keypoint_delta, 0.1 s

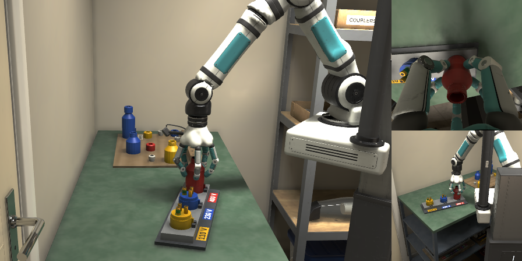R 19 486 1247, 0 100 0, 92 0 40, 54, tips 0 -35 146, 34 -11 147, 21 29 146, -20 28 147, -33 -11 146. Base. Camera 581, 1 27 96, 100 -4 0

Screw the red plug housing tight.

R500499500500501499500501500t500499500i501500501m500501501r500501501l499500501 B500500500
